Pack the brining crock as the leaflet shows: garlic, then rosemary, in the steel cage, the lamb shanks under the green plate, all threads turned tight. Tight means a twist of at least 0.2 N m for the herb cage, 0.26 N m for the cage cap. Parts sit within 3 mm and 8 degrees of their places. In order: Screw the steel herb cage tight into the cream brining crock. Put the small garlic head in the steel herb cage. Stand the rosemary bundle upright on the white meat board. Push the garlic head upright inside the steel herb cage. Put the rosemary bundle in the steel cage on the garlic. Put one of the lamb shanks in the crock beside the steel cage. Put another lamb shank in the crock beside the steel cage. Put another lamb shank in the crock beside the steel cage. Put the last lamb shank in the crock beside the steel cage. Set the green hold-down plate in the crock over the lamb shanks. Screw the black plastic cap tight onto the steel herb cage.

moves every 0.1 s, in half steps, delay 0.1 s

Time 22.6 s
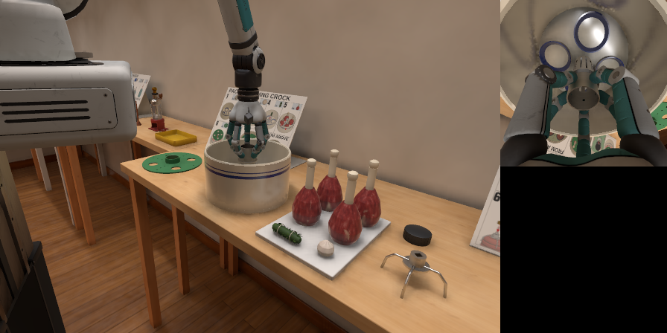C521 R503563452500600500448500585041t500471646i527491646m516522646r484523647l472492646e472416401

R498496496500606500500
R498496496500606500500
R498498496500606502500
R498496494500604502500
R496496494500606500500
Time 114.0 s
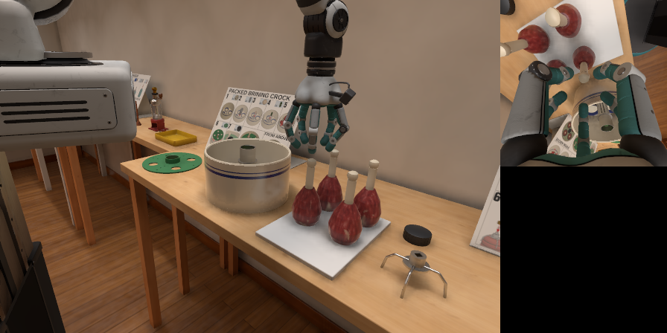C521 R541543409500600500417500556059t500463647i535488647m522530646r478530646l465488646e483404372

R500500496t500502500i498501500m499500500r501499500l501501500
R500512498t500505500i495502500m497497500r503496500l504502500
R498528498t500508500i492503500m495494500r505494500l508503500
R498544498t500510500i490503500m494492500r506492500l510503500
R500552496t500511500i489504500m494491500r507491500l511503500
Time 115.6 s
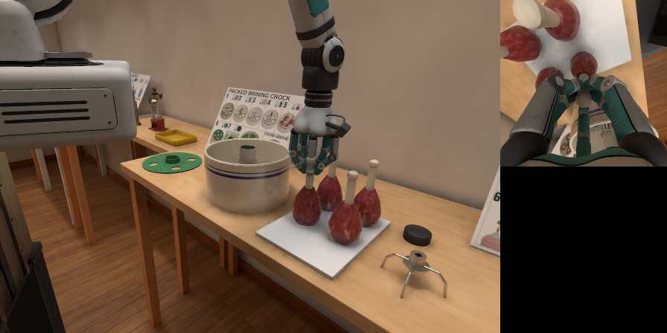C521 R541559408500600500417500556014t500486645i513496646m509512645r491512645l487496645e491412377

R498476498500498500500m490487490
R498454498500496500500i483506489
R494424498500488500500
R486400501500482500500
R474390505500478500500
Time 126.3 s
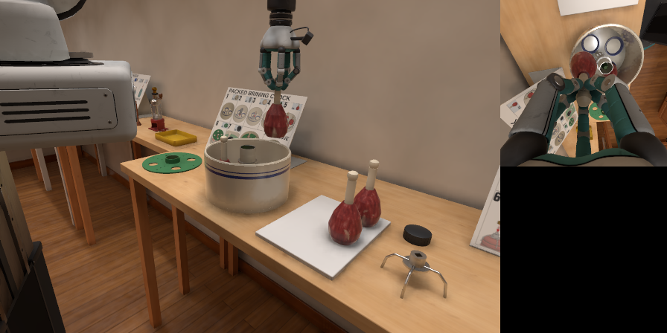C521 R521516459501600499404501528013t500485645i514496645m508511645r491511645l487495645e469403386

R430514555502498502500
R452518538
R471520519i482504489r511487490
R488514505
R496502498
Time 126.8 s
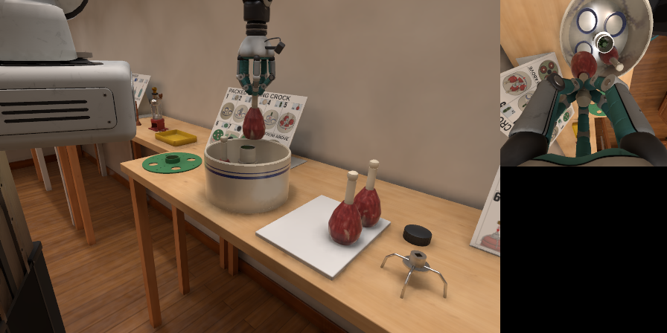C521 R507521470500600500404500527013t500485645i514496645m508511645r492511645l487495645e465406393

hold
hold
hold
R498514498
R498536496
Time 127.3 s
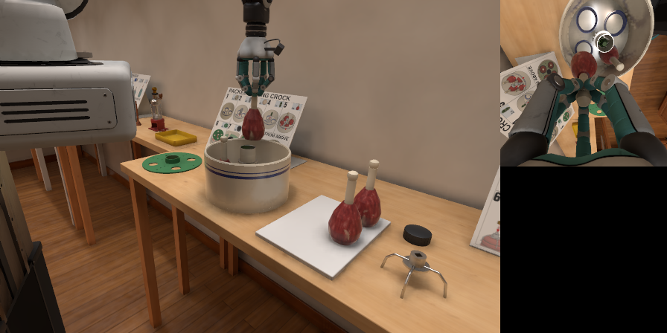C521 R507522470500600500404500527013t500485645i514495645m508511645r492511645l487495645e465406393

R498562496500500498500
R500582496
R498596496
R500596496
R498584498
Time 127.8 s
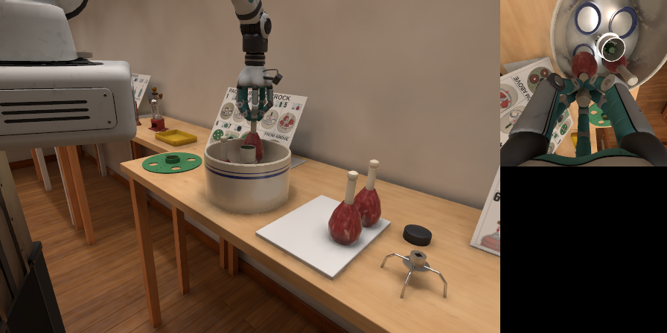C521 R507541470500600500404500527013t500485645i514495645m508511645r492511645l487495645e469414400

R498568498
R498546496
R500526496
R500508496
hold
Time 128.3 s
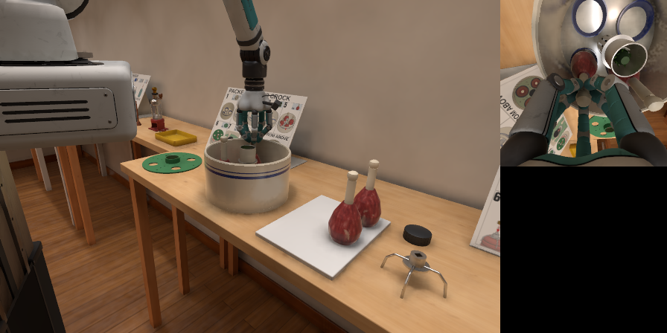C521 R507558470500600500404500527013t500485645i514495645m508511645r492511645l487495645e472423406

hold
R498496498
R498498498t500509495i487504492m493489493r508490493l512504493
Rt500503499i495501498m498496498r503497498l504501498
Rt500499500i501500500m500501500r500501500l499500500
hold
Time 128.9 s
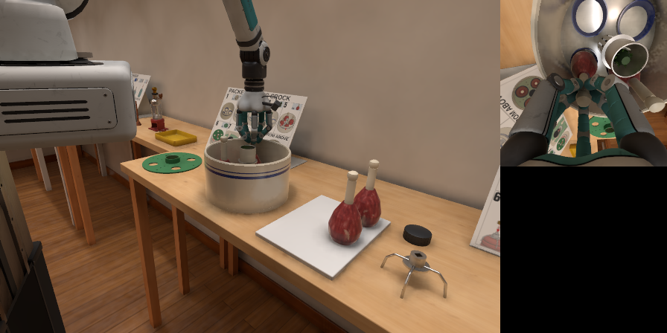C521 R507558470501600500404501527014t500484646i515495646m509512645r491512645l486495645e472423407

Rt500499499m500500499r500500499
Ri500499499m501500499r500500499l500500499
Rt500497500i502499500m502502500r498502500l498499500
Rt500493500i508497500m505506500r495507500l492497500
Rt500491501i511496501m506509501r493509501l489496501
Rt500493501i508497501m505507501r495507501l491497501
Rt500496501
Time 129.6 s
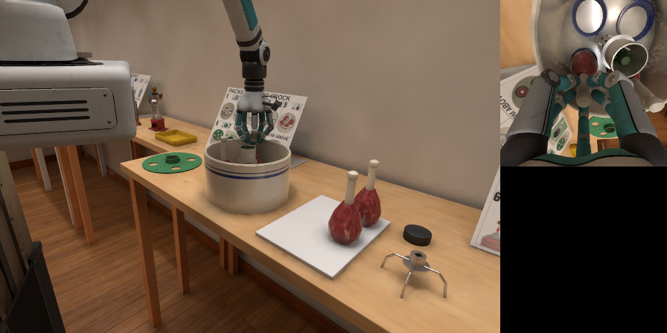C521 R507558470501600500404501527026t500478646i520494646m512516645r488517645l481494645e472423407

hold
Rt500499500
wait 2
R500478498t500496500i504499500m502503500r498503500l497499500
R500458496t500493500i507498500m504506500r496506500l493498500
R504442490500502500500t500491500i509497500m506508500r494508500l491497500
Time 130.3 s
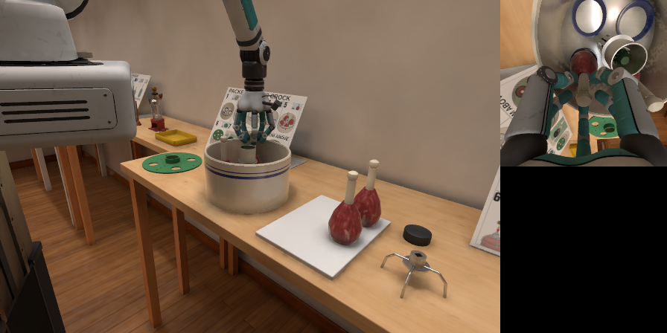C521 R507558470500600500404501527039t500472646i526491647m516522646r484522646l474491646e472422406

R509438480500504500500
R526446457500508500500
R543460432500514500500
R552474414500516500500
R556482409500516500500
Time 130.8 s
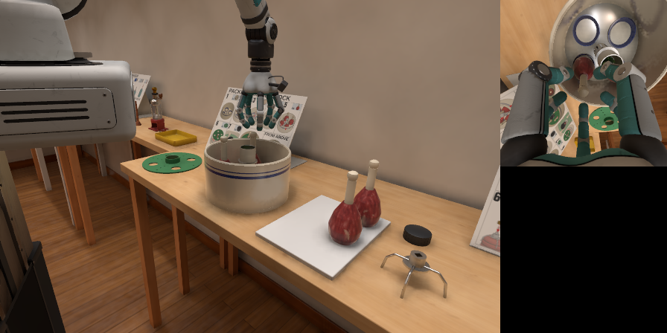C521 R513544462501600500406501533059t500463646i535488647m522530646r478530646l465488646e472413397

R556486407500516500500
R556488407498516500500
R556492407498516500500
R558494409500516500500
R556496407500516500500
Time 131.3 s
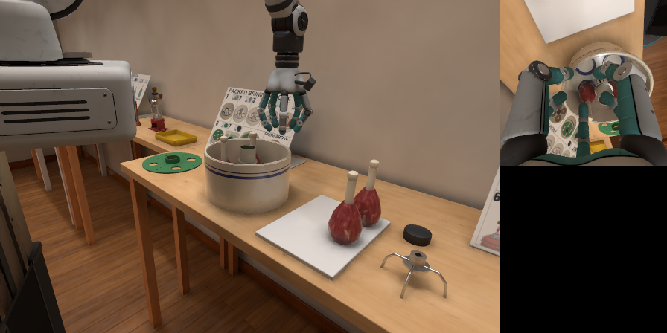C521 R528540438500600500412500547059t500463646i536488647m522530646r478530646l464488646e477406384

R556494407500516500500
R556496407498516500500
R558496407498516498500
R558498407500516498500
R556500407500516500500
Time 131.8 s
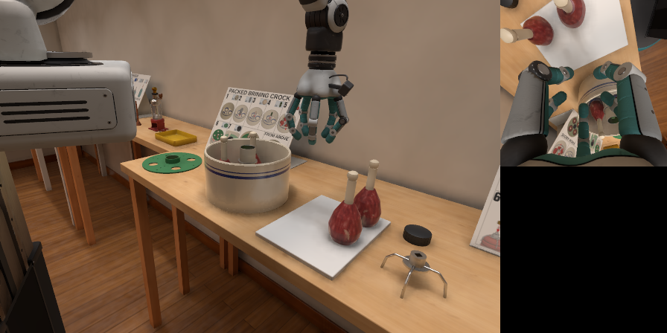C521 R542540416500600500419500559059t500463646i536488647m522530646r478530646l464488646e484405373

R554502412500516500500
R551506420498516498500
R537510438498512498500
R522512461500506500500
R509508482500504500500
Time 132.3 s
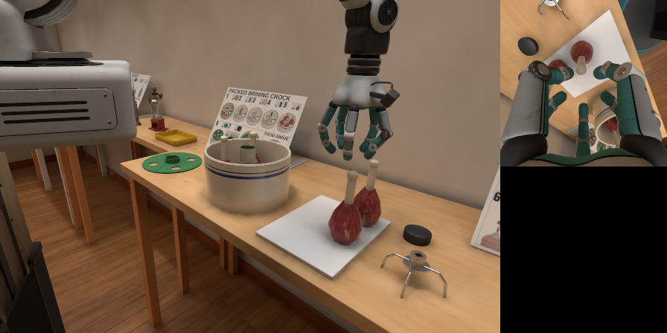C521 R557541393500600500429500570059t500463646i536488647m522530646r478530646l464488646e491406364

hold
hold
R498498498
R498500496t500501500i498501500m500499500r501499500l501500500
R498512496t500505500i495502500m497496500r503496500l504501500
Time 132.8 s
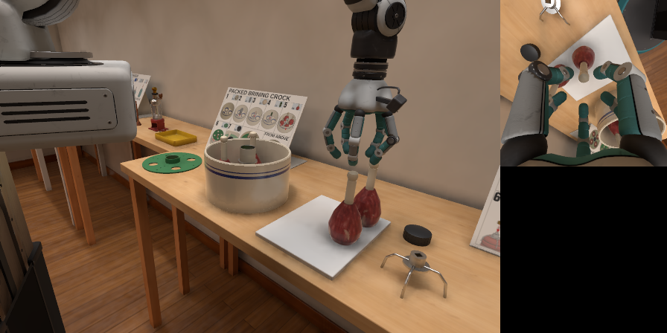C521 R559543390500600500430500572059t500463646i536488647m522530646r478530646l464488646e492407364

R500528498t500508500i492503500m495494500r505494500l507503500
R500544498t500510500i490503500m494492500r506492500l510503500
R498554498500498500500t500511500i489503500m493491500r507491500l511504500
R498546498t500511500i489504500m493491500r507491500l511504500
R498534496t500511500i488504500m493490500r507490500l511504500
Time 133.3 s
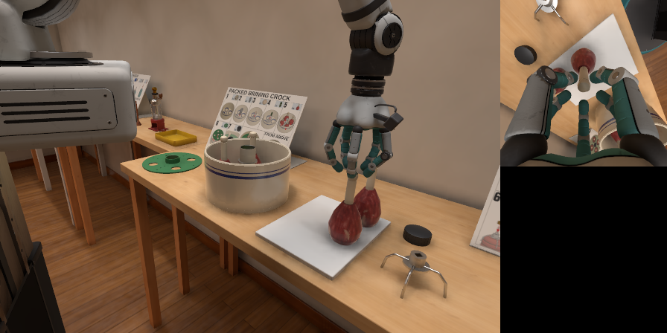C521 R559552390500600500430500571039t500474647i526492647m516523646r484522647l474491647e497412365

R498524496t500505500i494502500m494491500r506492500l510503500
R498516496t500505500i494502499m497496500r503496500l505501500
R500508498t500501500m499499499r501498499l502500499
R500502498t500506498i491503496m496494496r504494496l507502496
Rt500510494i486504492m492489492r508489492l513504492
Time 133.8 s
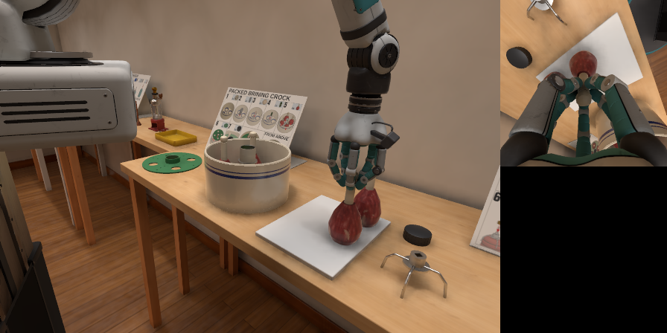C521 R559558390500600500430500571017t500484647i515495647m510514647r491513647l484495647e500415367

Rt500514491i481506487m489484488r511484488l518506488
Rt500509495i487504492m493490493r508489493l512504493
Rt500508496r507490493
R498494498
R498478498
R498456498500498498500t500509495m493490493r508489493l512504493
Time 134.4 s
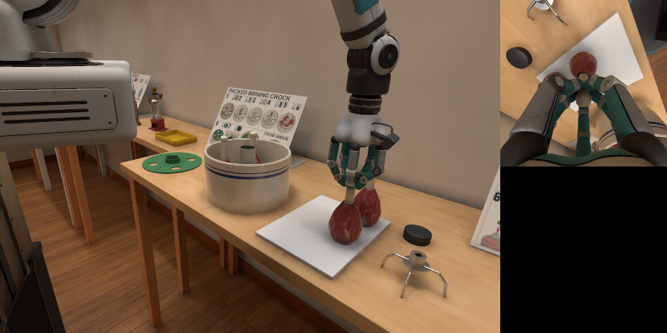C521 R559558390500600500430500571014t500485646i513496646m508512645r491512646l486496645e500415367

R494428502500492498500t500510494i485505491m492488492r509488491l514505491
R484404507500486500500t500512493i483505490m491487491r510486490l516505490
R475396515500482500500i483506489m490486490r511485489l517505490
R461400524500482502500t500512493
R447410534500482502500
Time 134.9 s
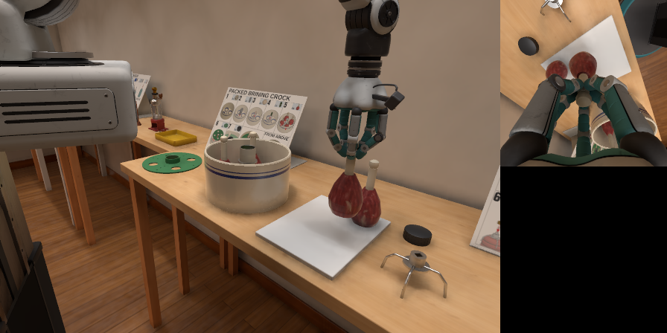C521 R556539392501600500424501565013t500486646i513496646m508512645r492512645l486496645e489404364

R438422543500482502500
R428436549500482500500
R420448556500482500500
R414460558500482502500
R412470558500484502500
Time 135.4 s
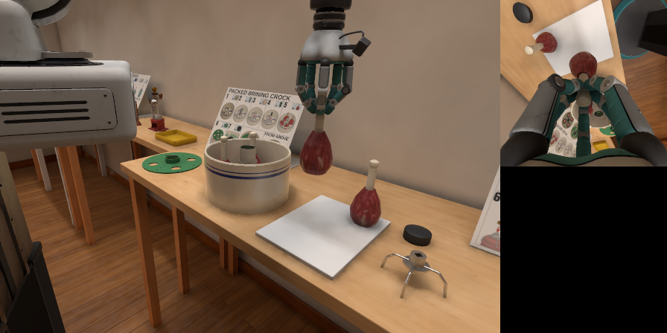C521 R541521403501600500415501552013t500486646i513496646m508512645r492512645l486496646e470394363

R413480560500484502500
R413486560500482502500
R411492560502482502500
R411498560502482502500
R414508558500484500500
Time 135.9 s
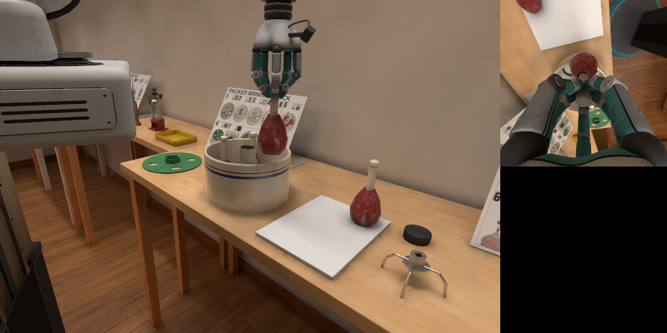C521 R515516421501600499407501536013t500486646i513496646m508512645r492512645l486496646e459390364

R424516551500484500500
R447524534502488502500
R471526517502492502500
R490516504
hold
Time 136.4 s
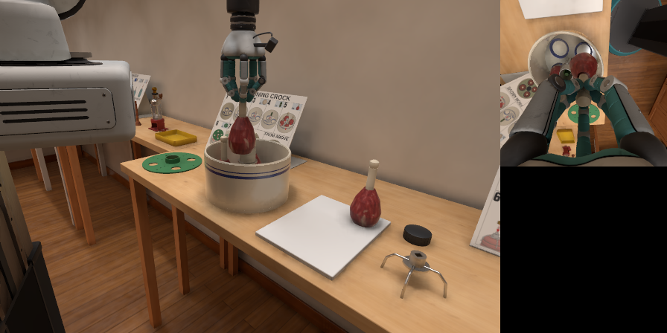C521 R499521433501600499403501524013t500486646i513496646m508512645r492512645l486496646e456391370

hold
Rt500513492m490487491r510486490l516506490
R498500496
R498514498
R500534498
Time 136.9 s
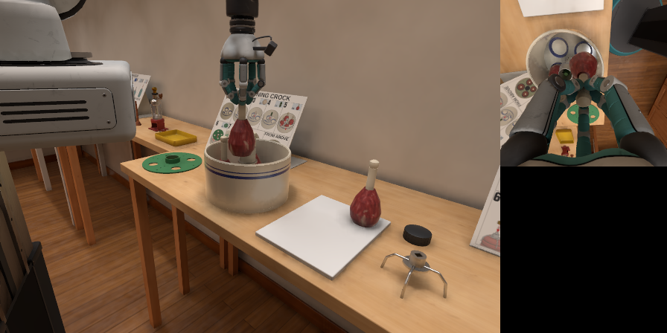C521 R499522434500600500403501524013t500486646i513496646m508512645r492512646l486496645e456391371

R500562498
R500584498
R498594498
R498594496
R498584496502500500500
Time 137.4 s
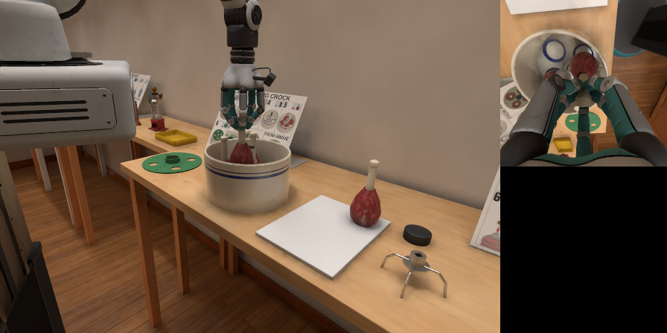C521 R499538434500600499403500524013t500486646i513496646m508512646r492512646l486496646e463398381

R498568496
R500546496
R498528496
R498510496
hold
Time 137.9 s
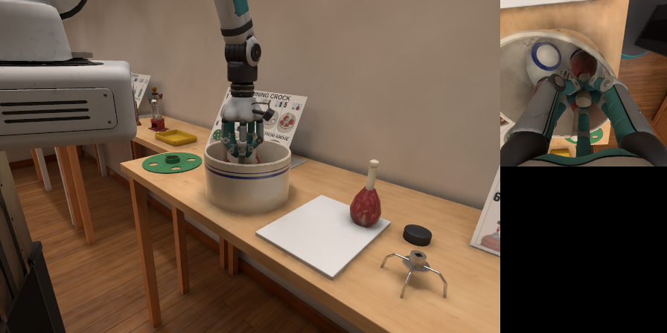C521 R499558434500600500403500524013t500486646i513496646m508512646r492512646l486496645e470407391

hold
hold
R500500498t500506496i491503495m495493495r505493495l509502495
Rt500501500i499500500m500499500r500499500l501500500
Rt500499500i501500500m500501500r500501500l499500500
Rm500501500r500501500
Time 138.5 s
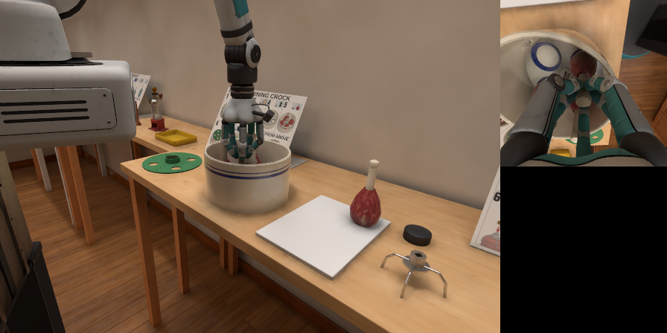C521 R499558434500600500403500524014t500485646i513496646m508512646r491512646l485496646e470407391

Rt500500499i501500499m500501499r500501499l499500499
Rt500499499m501501499r499501499
Rt500495500i505499500m503504500r497504500l495499500
Rt500490500i511497500m506508500r494508500l490497500
Rt500489501i511496501m506508501r494508501l490496501
Rt500493501l493497501
Ri503498501
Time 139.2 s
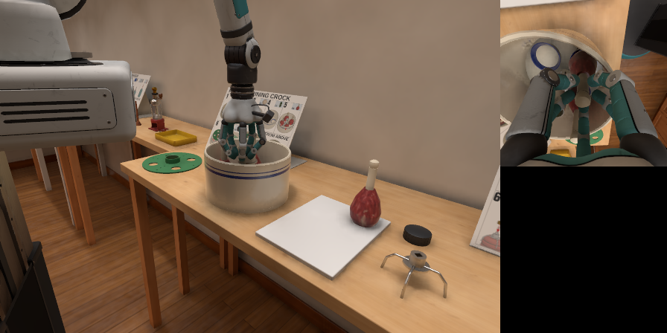C521 R499559434500600500403500524033t500475646i523493646m514520645r486520646l476493646e470407391

hold
hold
hold
R498480498t500497500i504499500m503503501r498503501l497499501
R500460496t500493500i507498500m505506501r495506501l493498501
R504442494t500491500i509497500m506507500r494507500l492497500
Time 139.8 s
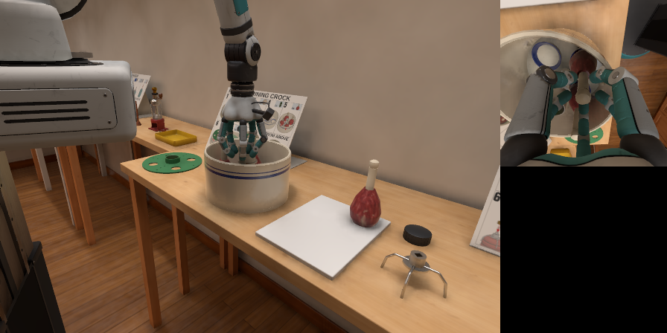C521 R499557434500600500403500524041t500471647i527491647m516523646r484523646l473491647e470406391

R516436491500502500500
R545444484500506500500
R575460475500510500500m501502500r499502500
R593474468498510500500
R599482466498510500500
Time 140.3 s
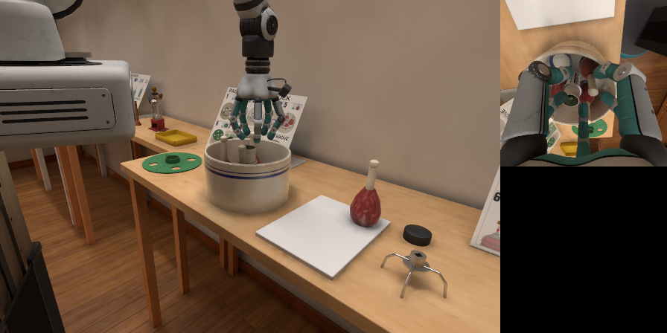C521 R508543431500600500404500528059t500462647i536488647m522530646r478530646l465489647e469400381

R601488466500512500500
R601490466500512500500
R599492464500510500500
R599494464500510498500
R599496464500512498500
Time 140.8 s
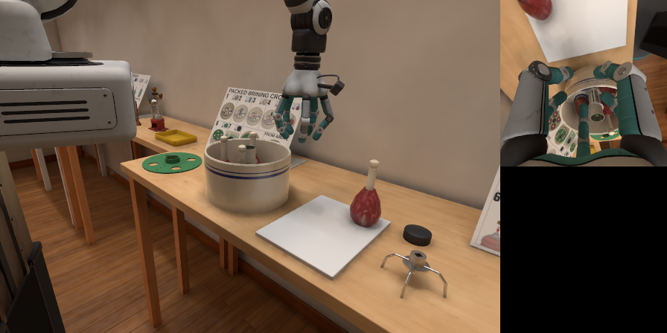C521 R538540421499600500408499538059t500462647i536488647m522530646r478530647l465489647e481404377

R601496466500512498500
R601496466500510498500
R599498466500510498500
R595502466500510498500
R587506468500510498500
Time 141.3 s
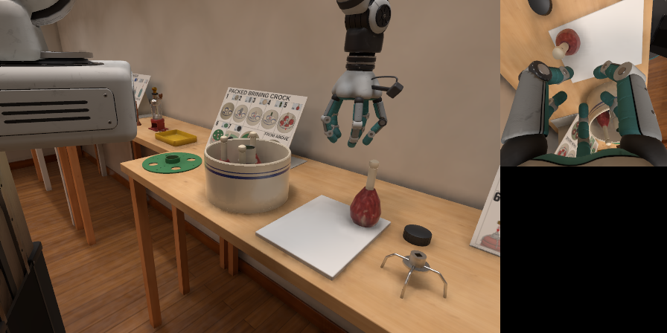C521 R562540413500600500412500547059t500462647i536488647m522530646r478530647l465489647e494413374

R563512477500508498500
R539514484
R516508491500502500500
R504500496
hold
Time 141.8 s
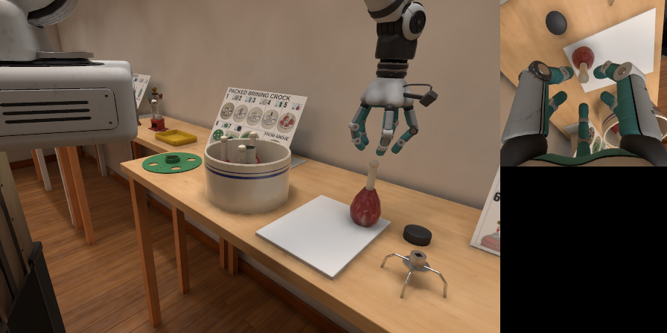C521 R578543408499600500415500552059t500462647i536488647m522530646r478530647l465488647e502421373

hold
R498512498t500504500i496501500m498498500r502497500l503501500
R498528498t500507500i493503500m496495500r504495500l507502500
R500546498502500498500t500510500i490504500m494492500r506492500l510503500
R500552498t500511500i489504500m494491500r507491500l511504500
R498546496t500511500i489504500m493490500r507490500l511504500
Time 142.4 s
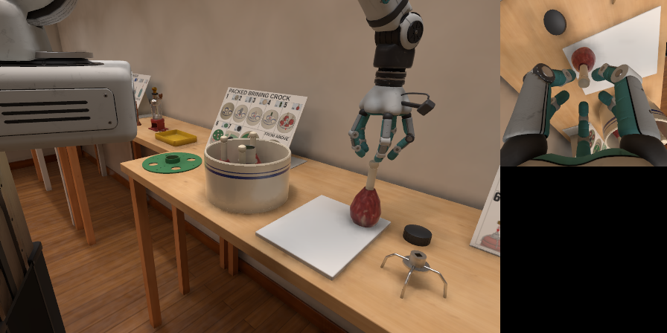C521 R578549408500600500415500552048t500469647i530490647m519526646r481526647l470490647e504424374

R498532496t500511500i489503500m493490500r507490500l511504500
R498522496t500506500i494502500m493490500r507491500
R500516496t500506499i494502499m497496499r503495499l506502499
R500508498t500503499m498498499r502498499l503501499
Rt500505498i492502497m497495497r504495497l507502497
